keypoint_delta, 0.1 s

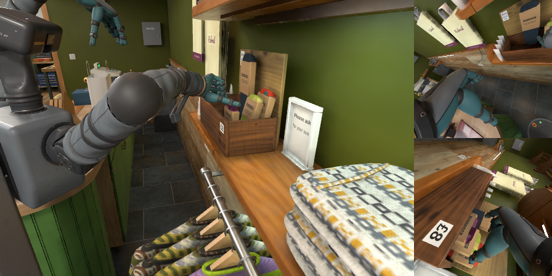R 73 188 770, 90 36 22, -24 0 97, 71, tips 15 -12 123, 16 106 124, 6 43 74, -9 40 66, -21 39 59. L -308 11 827, 0 100 0, -52 0 -85, 96, tips 15 12 123, 21 -106 124, 4 -106 125, -13 -107 122, -28 -104 102. Camera 348, 0 38 92, 100 1 0

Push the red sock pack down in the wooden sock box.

R520469498492515497494514497t501500501i500500500m500500500r500500500l500500500 L500500500
